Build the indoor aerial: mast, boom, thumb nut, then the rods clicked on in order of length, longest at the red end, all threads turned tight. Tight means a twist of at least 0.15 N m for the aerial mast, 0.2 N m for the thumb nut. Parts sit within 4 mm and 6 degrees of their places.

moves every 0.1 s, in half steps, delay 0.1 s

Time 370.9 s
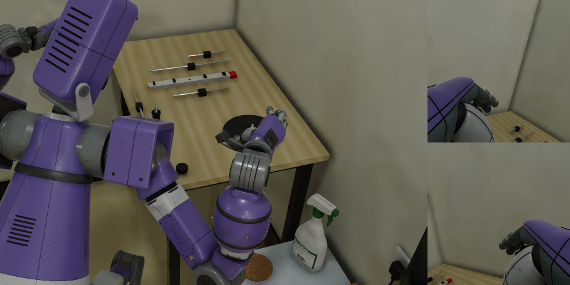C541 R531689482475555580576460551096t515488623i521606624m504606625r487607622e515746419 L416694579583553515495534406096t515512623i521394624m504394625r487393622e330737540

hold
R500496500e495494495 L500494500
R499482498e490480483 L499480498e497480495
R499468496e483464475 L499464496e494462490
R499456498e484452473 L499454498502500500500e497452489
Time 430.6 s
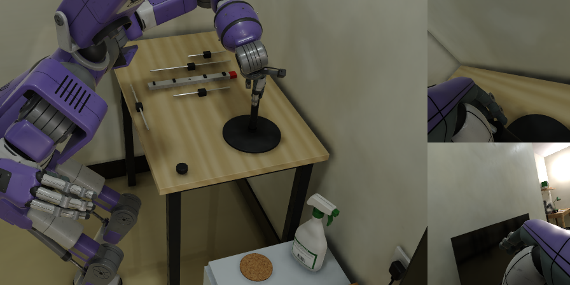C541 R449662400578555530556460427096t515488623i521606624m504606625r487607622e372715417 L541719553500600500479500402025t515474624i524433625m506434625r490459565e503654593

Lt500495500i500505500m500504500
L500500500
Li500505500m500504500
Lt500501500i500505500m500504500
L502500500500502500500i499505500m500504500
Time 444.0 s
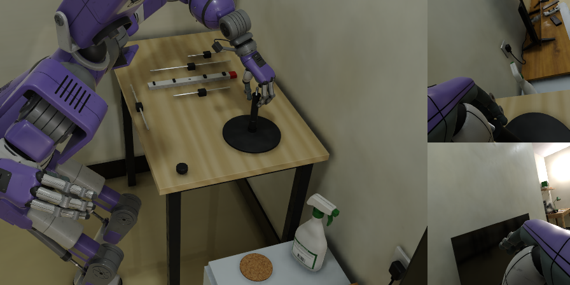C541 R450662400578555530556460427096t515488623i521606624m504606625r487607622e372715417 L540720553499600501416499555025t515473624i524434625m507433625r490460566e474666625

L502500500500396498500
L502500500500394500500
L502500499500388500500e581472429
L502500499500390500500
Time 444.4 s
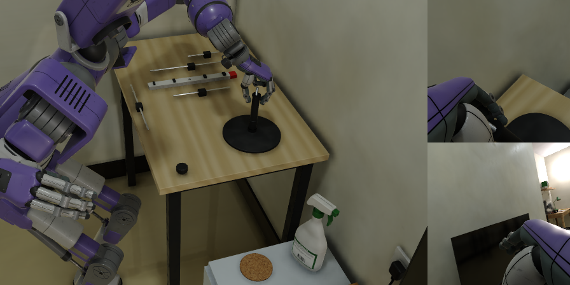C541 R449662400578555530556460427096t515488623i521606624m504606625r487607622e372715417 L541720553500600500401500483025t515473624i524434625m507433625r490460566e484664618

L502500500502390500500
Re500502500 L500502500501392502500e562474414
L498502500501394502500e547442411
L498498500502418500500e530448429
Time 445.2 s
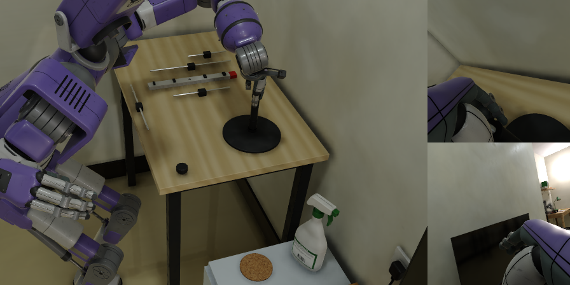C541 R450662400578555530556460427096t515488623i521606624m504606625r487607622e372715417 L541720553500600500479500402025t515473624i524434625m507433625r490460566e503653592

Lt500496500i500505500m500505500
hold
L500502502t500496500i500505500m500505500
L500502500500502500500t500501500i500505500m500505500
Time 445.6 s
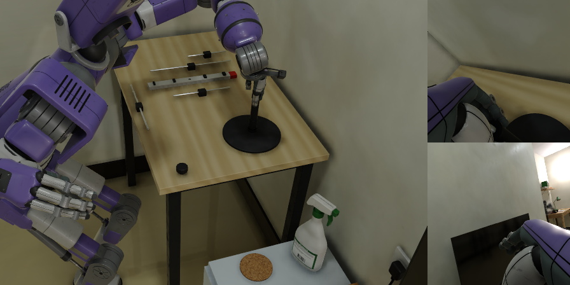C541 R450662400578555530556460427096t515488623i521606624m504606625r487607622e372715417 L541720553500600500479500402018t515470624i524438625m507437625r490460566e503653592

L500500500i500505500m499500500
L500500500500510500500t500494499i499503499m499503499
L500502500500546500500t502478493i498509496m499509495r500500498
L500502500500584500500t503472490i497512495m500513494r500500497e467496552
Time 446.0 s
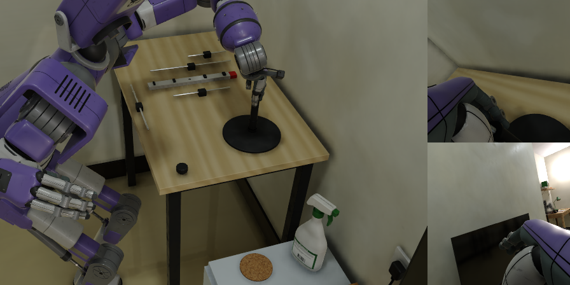C541 R450662400578555530556460427096t515488623i521606624m504606625r487607622e372715417 L541720553500600500464500407015t516469624i524440625m506439625r490460565e501653595

L498500500500602500500t502474490
L500500500500604500500t502472488i497514494m500513494r500500497e442524585
L500500500500606500500t502469486i497516493m499515493r500500497
L500500500500606500500t502466484i497518493m498516492e426548585
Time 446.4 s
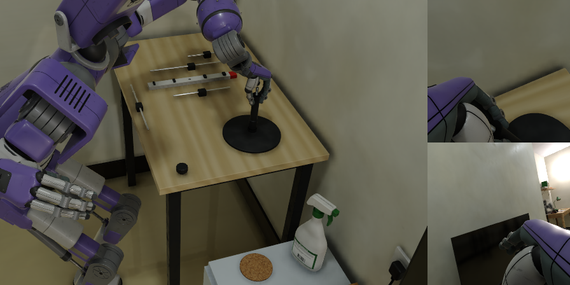C541 R449662400578555530556460427096t515488623i521606624m504606625r487607622e372715417 L541720553500600500413500450013t517468624i524440625m507439625r490460562e493655607

L500500500500604500500i497517493r500500497
L500500502498602500500
L501498502498598500500r500499497
L501498502500590500500
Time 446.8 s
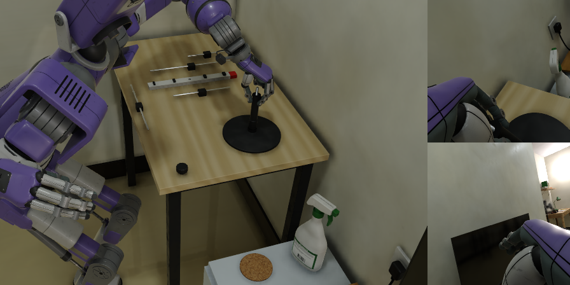C541 R449662400578555530556460427096t515488623i521606624m504606625r487607622e372715417 L540720553500600501406500534012t517467624i524440625m503440624r490459558e476665624

L502498500500584500500
L502498500498584501500t501468484i496518492r500499499
L502498500500586502500
L504498501500592502500
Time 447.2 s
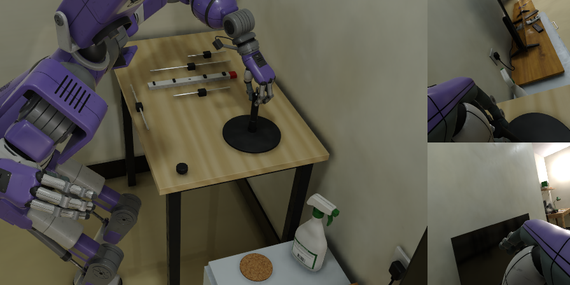C541 R449662400578555530556460427096t515488623i521606624m504606625r487607622e372715417 L540720553500600501444499583012t517467623i523440625m503441624r490458557e475667625

L504498501500594502500t500468485r499499499
L504498501500598502500
L502498499500606502500
L502498499500608502500t498469485i498520492m502516492e576496434
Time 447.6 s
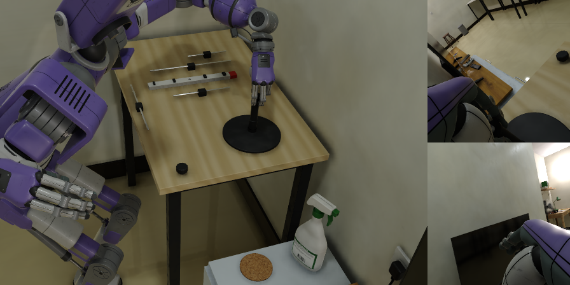C541 R449662400578555530556460427096t515488623i521606624m504606625r487607622e372715417 L540720553501600501514499599012t517467623i522439625m503441624r489457556e486668617

L502498499500608502500
L500498498502606500500
L499498498501604502500t494469485m501515492e561490420
L498498500501572502500
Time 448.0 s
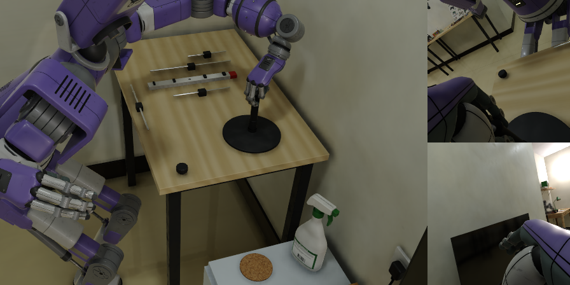C541 R450662400578555530556460427096t515488623i521606624m504606625r487607622e372715417 L541720553501600500574500567011t522467623i523439625m505442624r489457556e497668605

L498498501502530500500t489468484m501512493
hold
Lt484468484i497521491m500510494
Lt489472487i497518492m500509495
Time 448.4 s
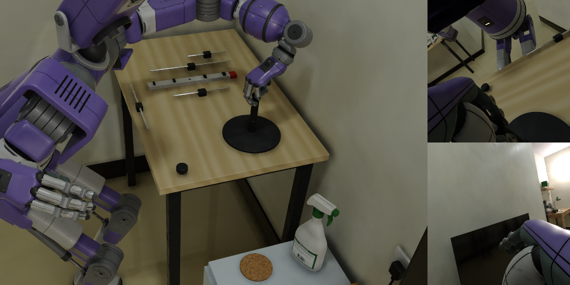C541 R450662400578555530556460427096t515488623i521606624m504606625r487607622e372715417 L541720553501600499587500550010t525466623i523438625m505444624r489457556e502667598

Lt494489496i499508497m500504498
Lt500501500i500499500m501500500
Lm500499500
Lt499502500i500499500m500498500
Lt499502500i500498500m500497500
Lt499504500i500496500m501494500
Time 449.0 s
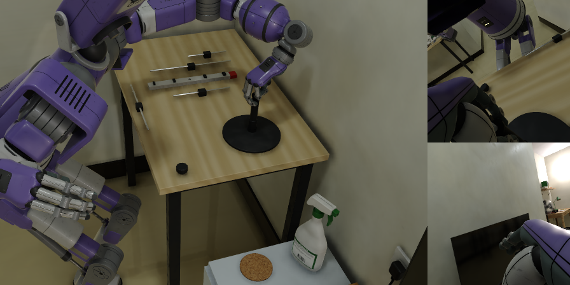C541 R450662400578555530556460427096t515488623i521606624m504606625r487607622e372715417 L541720553501600500587500549014t526468623i524436626m505442624r489457556e502667598

Lt494510501i500491500m501486500r500502505
Lt492510501m501484500r501503506
Lt492507501m501489501r501503507
Lt495503501m500497501r500501506
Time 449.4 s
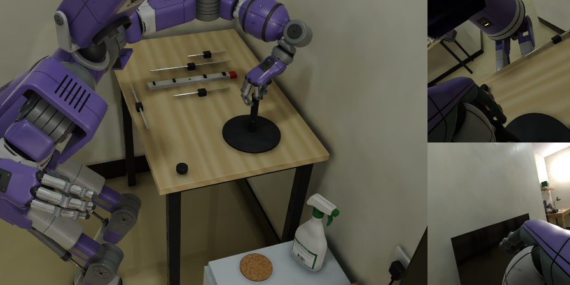C541 R450662400578555530556460427096t515488623i521606624m504606625r487607622e372715417 L541720553500600500587500549036t520478624i524428626m506427625r490460561e502667598

Lt497501500m500502500r500500504
Lt498500500m500502500
hold
Lr500500501
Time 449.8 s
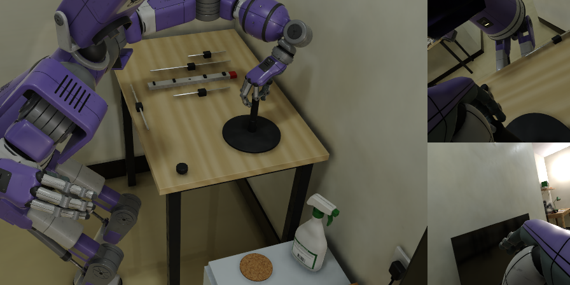C541 R450662400578555530556460427096t515488623i521606624m504606625r487607622e372715417 L541720553500600500587500549038t515479624i524427626m506427625r490460566e502667598

hold
L500498500
L500478500
L500450500
L499428504500496500500
Re500500500 L496420507500492500500e491464504
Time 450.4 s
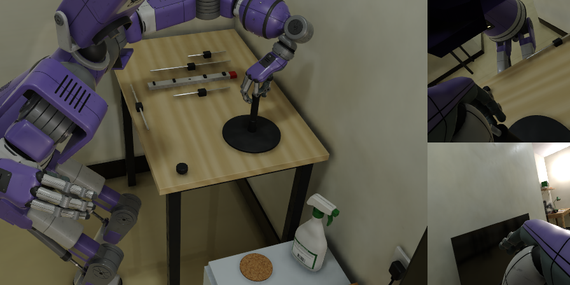C541 R450662400578555530556460427096t515488623i521606624m504606625r487607622e372715417 L541715553500600500587500549038t515479624i524427626m506427625r490460566e502665598

L485448521500482500500
L474486537500472500500
L470512546500466502500
L471520544500464502500
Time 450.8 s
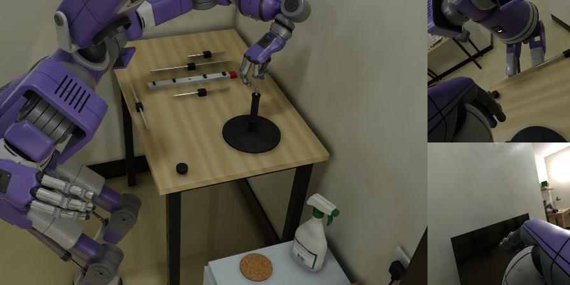C541 R449662400578555530556460427096t515488623i521606624m504606625r487607622e372715417 L537704559501600500578499563038t515479624i524427626m506427625r490460566e494662608

L471526544500464500500
L471528542500464500500
L474532541500464500500
L474534539500464500500
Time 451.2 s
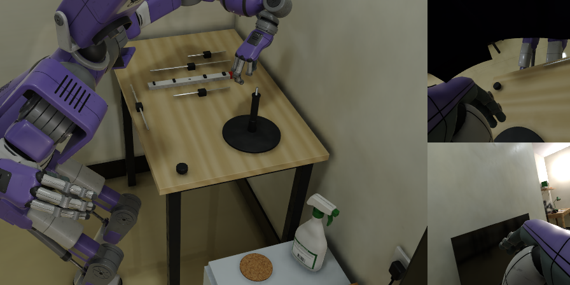C541 R449662400578555530556460427096t515488623i521606624m504606625r487607622e372715417 L531710568500600500558500581038t515479624i524427626m506427625r490460566e482666620

L474538537500464500500
L477540536500464500500
L479542534498464500500
L480546530498464500500
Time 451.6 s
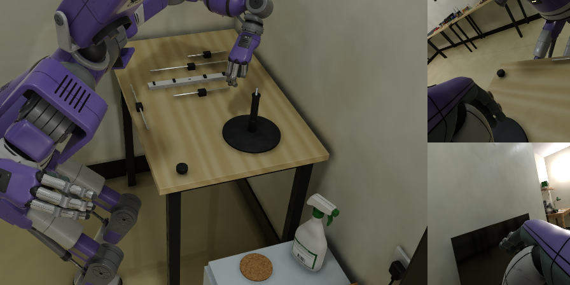C541 R449662400578555530556460427096t515488623i521606624m504606625r487607622e372715417 L526718576500600501534499594038t515479624i524427626m506427625r490460566e469671628

L484548525500466500500
L487552521500466500500
L490554516500466500500
L493552511500468500500
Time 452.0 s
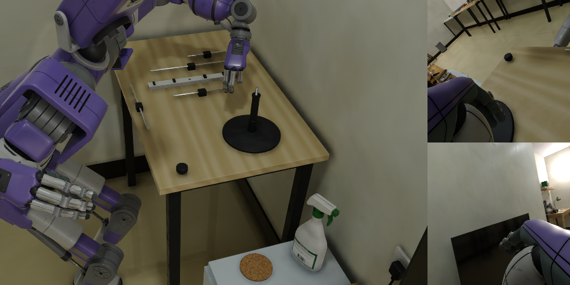C541 R450662400578555530556460427096t515488623i521606624m504606625r487607622e372715417 L522729581500600500509500600038t515479624i524427626m506427625r490460566e459674632

L495534505500478500500
L498512501
L500502498500498500500
hold
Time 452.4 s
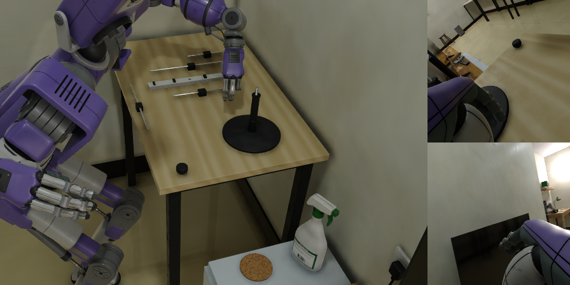C541 R449662400578555530556460427096t515488623i521606624m504606625r487607622e372715417 L521735582500600500495500600038t515479624i524427626m507427625r490460566e457675633

hold
B499502508
B496506523
B493510541
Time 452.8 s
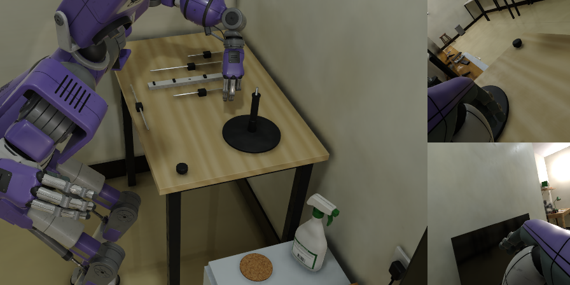C541 R450662400578555531557460428096t515488623i521606624m504606625r487607622e372715417 L521735583500600500494500600038t515479624i524427626m507427625r490460566e456675633

B491513555
B489515562
B489515561
B491513553
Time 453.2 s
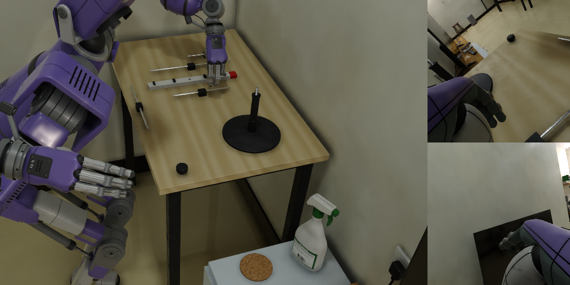C541 R466662416571555544569460439096t515488623i521606624m504606625r487607622e388715420 L504735609500600500477500597038t515479624i524427626m506427625r490460566e427675648

B494509539
B497505521
hold
hold
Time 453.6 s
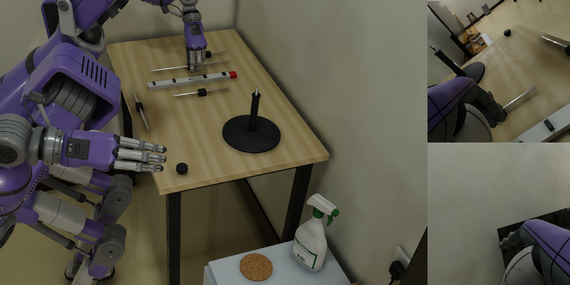C541 R473662427566555551574460446096t515488623i521606624m504606625r487607622e394715422 L492735622500600500468500595038t515479624i524427626m506427625r490460566e416675652

hold
hold
hold
L502518500
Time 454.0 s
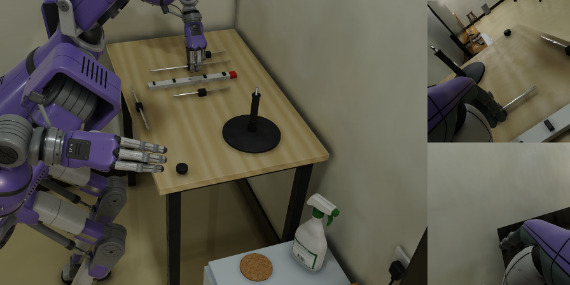C541 R473662426566555550574460446096t515488623i521606624m504606625r487607622e393715421 L492735621500600500468500595038t515479624i524427626m506427625r490460566e416675652

L502538500
L502548500
L500550500
L500544500
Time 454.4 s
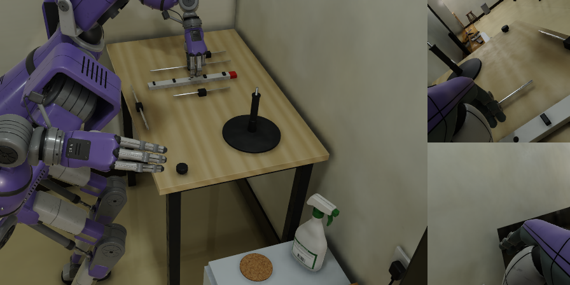C541 R473662426566555551574460446096t515488623i521606624m504606625r487607622e393715422 L492743621500600500468500595038t515479624i524427626m506427625r490460566e418676652

L500532500
L500518500
hold
L500500500
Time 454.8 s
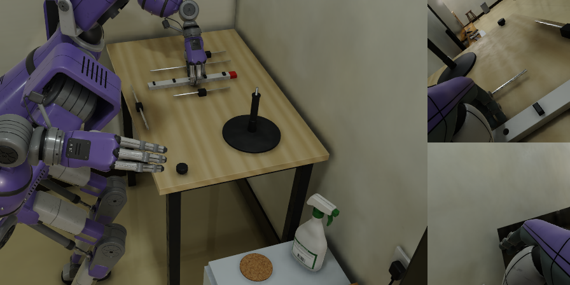C541 R473662426566555551574460446096t515488623i521606624m504606625r487607622e393715422 L492749621500600500468500595038t515479624i524427626m506427625r490460566e420676652

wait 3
Lt500495500i500506500m500505500
hold
Lt500495500i500506500m500505500
Lt499496500i500507500m500505500
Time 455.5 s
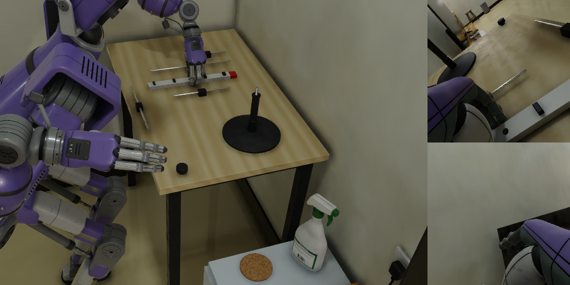C541 R473662426566555551574460446096t515488623i521606624m504606625r487607622e393715422 L492749621500600500468500595029t516475624i524432626m506431625r490460566e420676652

Lt499496500i500506500m500505500
Lt500496500m500505500
Lt500500499i500501499m500505500
Lt501489497i499507498m500504498r500500499
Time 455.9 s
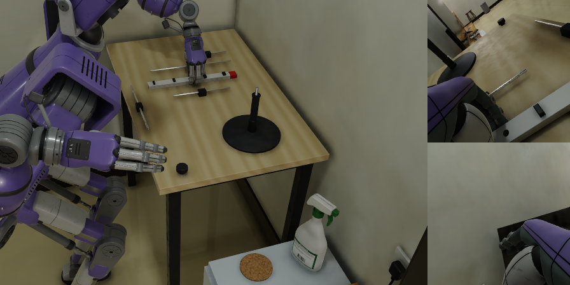C541 R473662426566555551574460446096t515488623i521606624m504606625r487607622e393715422 L492749621500600500468500595023t515474625i524436626m507436626r490460566e420676652

Lt502478493i498512496m499508496r500500497
Lt503469489i498516495m499511494
L500488500m499512495r500500497
L500466500r500500497
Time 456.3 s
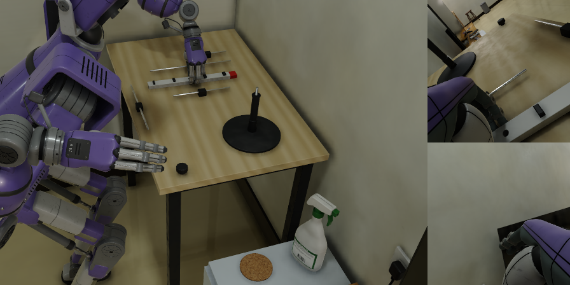C541 R473662426566555551574460446096t515488623i521606624m504606625r487607622e393715422 L492748621500600500468500595020t514472624i524438626m506437625r490460563e419676652

L503444497500494500500
L507430489500480500500r500500497
L513428481500468500500
L522430470500464500500m499512494r500499497
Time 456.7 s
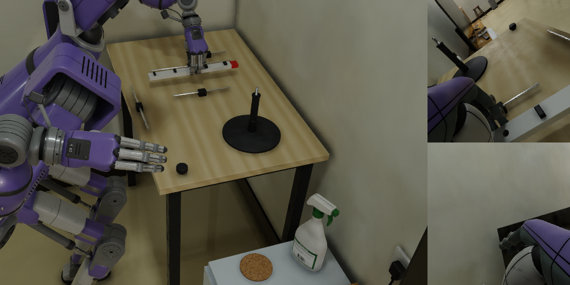C541 R473662426566555551574460446096t515488623i521606624m504606625r487607622e393715422 L493737620500600501459499591020t514472624i525437626m506436625r490460560e416675652

L528436462500464500500
L533442457498464500500
L537448451498462500500t504472490r500499498
L537452449500464500500
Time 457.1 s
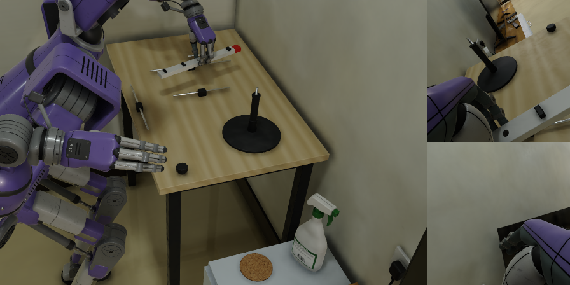C541 R473662426566555550574460446096t515488623i521606624m504606625r487607622e393715422 L501722610500600500433500574020t514472624i525437626m506436625r490459557e417673652

L538456445500464500500
L539458444498462500500r500498499
Re500500500 L540460444498462500500e553478494
L540464444500464500500
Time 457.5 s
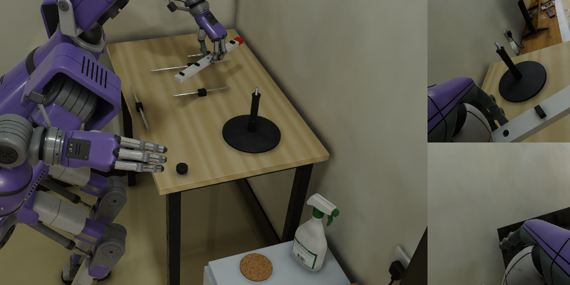C541 R473662426566555550574460446096t515488623i521606624m504606625r487607622e393715422 L508714600500600500417500556020t514472624i525438626m506436625r490457556e424672652

L540466444500464500500
L541470442498462500500
L544470439498462500500
L543472441500464500500
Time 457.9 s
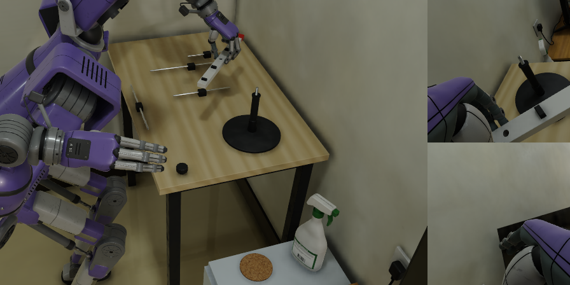C541 R473662426566555550574460446096t515488623i521606624m504606625r487607622e393715422 L518706586500600500404500528020t514472624i525438626m506436625r490456555e443665647

L543476441500464500500e582464458
L544478439500464498500e583460448
L544478437500464498500
L546482437500462500500
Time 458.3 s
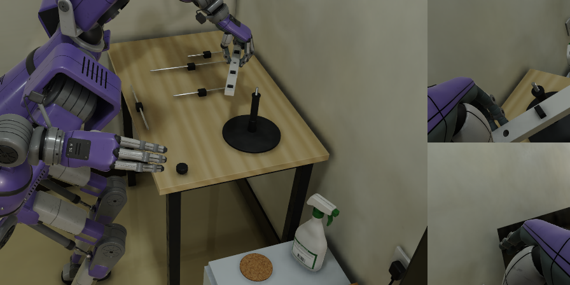C541 R473662426566555550574460446096t515488623i521606624m504606625r487607622e393715421 L528701572500600500400500502020t514472624i525438626m506436625r490456555e461657636

L546488439500464500500
L544492437500464500500
L539504442500466500500t505471490i497516494m500512495
L534518453500468498500
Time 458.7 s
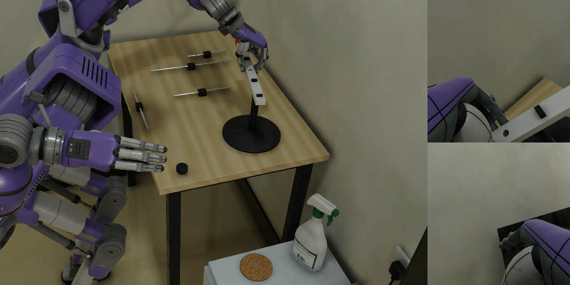C541 R473662426566555550574460446096t515488623i521606624m504606625r487607622e393715421 L537700559499600500403499475020t515472624i525438626m506436625r490456555e477653619

L524522471500478498500e532498454
L510512486
L500502498498498500500
hold
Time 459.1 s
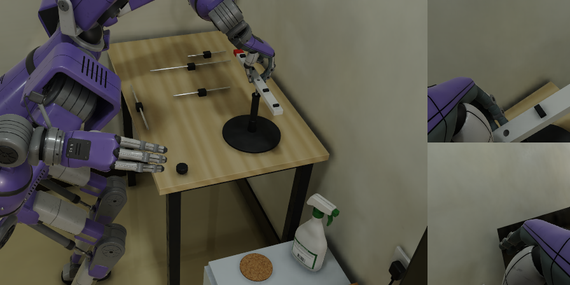C541 R473662426566555550574460446096t515488623i521606624m504606625r487607622e393715422 L540703555500600500406500465020t515472624i524437626m507436625r490456555e481653613

hold
L501504502500498500500
L501508504498494501500
L501510504
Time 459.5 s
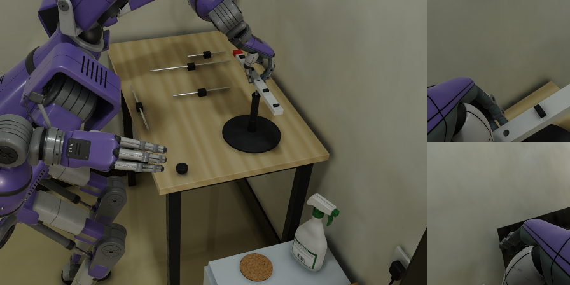C541 R473662426566555551574460446096t515488623i521606624m504606625r487607622e393715422 L540704555499600499407499463020t515472624i524437626m507436625r490456555e481653614

L501510502498498500500
L500508500
L500506500
L500508500
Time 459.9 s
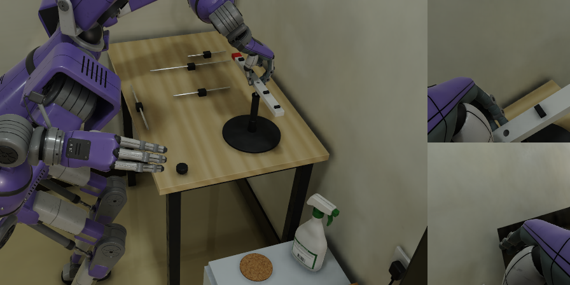C541 R473662426566555551574460446096t515488623i521606624m504606625r487607622e393715422 L540705556500600498407499462020t515472624i524437626m507436625r490456555e481655614

L500510500
L500512500
L500510500
hold
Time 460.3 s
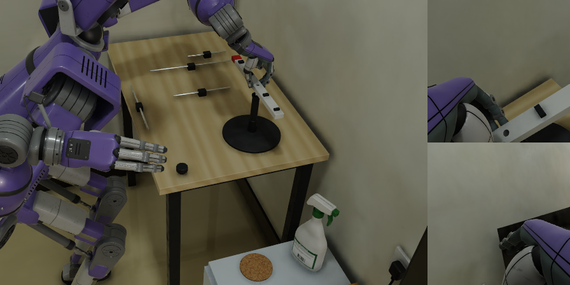C541 R473662426566555551574460446096t515488623i521606624m504606625r487607622e393715422 L540708556500600498407499462020t515472624i524437626m507436625r490456555e481656614

hold
hold
L500508500
L500516500
L500520502
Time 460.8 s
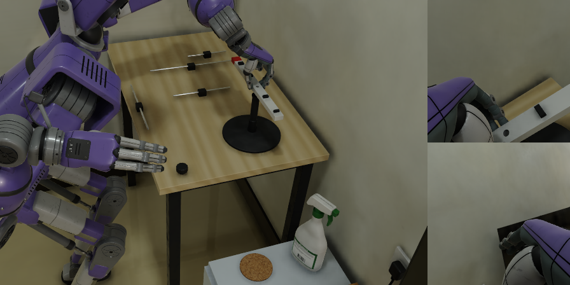C541 R473662426566555551574460446096t515488623i521606624m504606625r487607622e393715422 L540710556500600498407499462020t515472624i524437626m507436625r490456555e482657614

L500518500
L500512500
hold
hold
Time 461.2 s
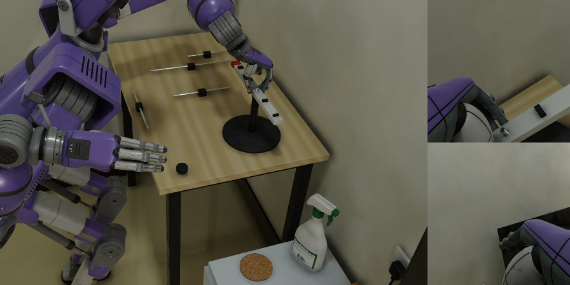C541 R473662426566555551574460446096t515488623i521606624m504606625r487607622e393715422 L540712556500600498407499462020t515472624i524437626m507437625r490456555e482658614

R515502514501494502500t500505501i500495501m500494500r500495500 L500502500500500502500t502485496i498508498m500506498
R532502528501486504500t500511501i500489501m500489500r500489500 Lt500501500i500501500m500501500
R546506540502478507500t500511501i500488501m500488500r500488500 Li500499500m500499500
R553512546502476509500t500512500i500488500m500488500r500488500 Lt500501500i500498500m500498500
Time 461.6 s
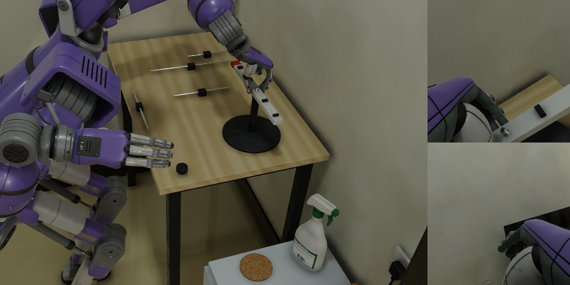C541 R479663432559556557580463453083t515498624i521595626m504596625r488597622e396712418 L540712556499600498407498462024t515475625i524437626m507436625r490456555e482658614

R555518546502476509500t500512500i500489500m500488500r500488500 Lt500501500i500498500m500498500
R556522549502474509500t500512500i500489500m500488500r500488500 L500496500t500502500i500497500m500497500
R554526548502474509500t500513500i500489500m500488500r500488500 L500470500t500508500i500491500m500492500r500502504e497480497
R553528546502474509500t500506500i500493500r500493500 L497444497500502500500i500490499m500491500r500501505e492466498
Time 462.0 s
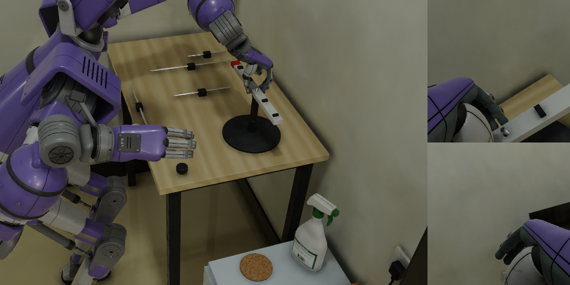C541 R490667443543559568590470469055t515512624i521581626m504582625r488582622e403707413 L540710556499600498407498462030t515477625i524432626m507431625r490457556e482657614

R553530546500474508500t501512499i500494499m500497499r500495500 L478444480500514500500t500505500r500501505
R553534546500474508500t500499500i500498500m500498500r500498500 L460458461500528500500i499497500r500501505
R553536546500474508500t500503500i500497500m500497500r500496500 L447484448500534500500r500501505
R553536546500474508500t500513498i500491499m500495500r500497500 L440502442500538500500r500501504
